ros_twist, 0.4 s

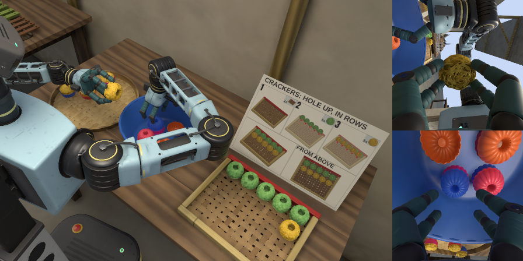R 458 -139 98, 2 18 -98, -100 6 0, 54, tips 19 -35 131, 19 35 131, -19 34 131, -19 -35 131. L 371 -29 231, -6 -99 9, 1 9 100, 38, tips 18 27 131, 19 -28 131, -19 -29 131, -19 29 131. Base. Camera -223 -549 908, 62 22 -75, 40 -91 6

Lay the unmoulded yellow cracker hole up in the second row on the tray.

right_twist: {linear: {x: -0.040, y: 0.019, z: 0.096}, angular: {x: 0.74, y: -0.05, z: 0.00}}
right_gripper: {position: 0.055}
right_thumb: {thumb_x: 0.000, thumb_y: 0.000, thumb_z: 0.000}
right_index: {index_x: 0.000, index_y: 0.000, index_z: 0.000}
right_middle: {middle_x: 0.000, middle_y: 0.000, middle_z: 0.000}
right_ring: {ring_x: 0.000, ring_y: 0.000, ring_z: 0.000}
left_twist: {linear: {x: 0.000, y: -0.001, z: 0.000}, angular: {x: 0.00, y: 0.00, z: 0.00}}
left_gripper: {position: 0.024}
left_thumb: {thumb_x: 0.000, thumb_y: 0.000, thumb_z: 0.000}
left_index: {index_x: 0.000, index_y: 0.000, index_z: 0.000}
left_middle: {middle_x: 0.000, middle_y: 0.000, middle_z: 0.000}
left_ring: {ring_x: 0.000, ring_y: 0.000, ring_z: 0.000}
cmd_vel: {linear: {x: 0.000, y: 0.000}, angular: {z: 0.000}}
